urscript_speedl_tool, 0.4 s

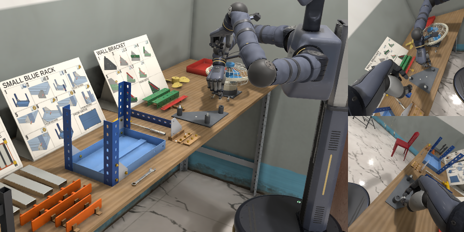R 254 751 2026, 14 98 -10, -36 -5 -93, 0, tips 15 38 124, 16 56 125, 7 44 67, -10 41 60, -21 41 54. L 226 515 1868, 0 100 0, 42 0 -91, 8, tips 15 -30 124, 15 -64 126, 6 -44 74, -10 -40 66, -22 -39 60. Base. Camera 1638, 2 39 92, 100 -5 0

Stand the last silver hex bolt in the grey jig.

speedl(in_tool([0.015, 0.018, 0.053, 0.01, -0.01, -0.11]), a=5) # right
rq_move(255) # right
set_thumb([0.000, 0.000, 0.000]) # right
set_index([0.000, 0.000, 0.000]) # right
set_middle([0.000, 0.000, 0.000]) # right
set_ring([0.000, 0.000, 0.000]) # right
set_little([0.000, 0.000, 0.000]) # right
speedl(in_tool([0.000, 0.000, 0.000, 0.00, 0.00, 0.00]), a=5) # left
rq_move(232) # left
set_thumb([0.000, 0.000, 0.000]) # left
set_index([0.000, 0.000, 0.000]) # left
set_middle([0.000, 0.000, 0.000]) # left
set_ring([0.000, 0.000, 0.000]) # left
set_little([0.000, 0.000, 0.000]) # left
set_base([0.000, 0.000, 0.000])
